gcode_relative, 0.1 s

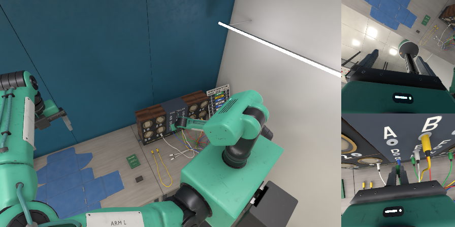R 641 -323 154, 54 -17 -83, -28 -96 1, 11. L 528 398 780, 0 0 -100, 0 -100 0, 110. Base. Camera -34 391 1283, 50 -50 -70, -70 -71 1

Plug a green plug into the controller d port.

T1 G91 G1 X0.0 Y0.0 Z0.0 A0.0 B0.0 C0.0 S0.0
T2 G91 G1 X0.3 Y0.1 Z-0.1
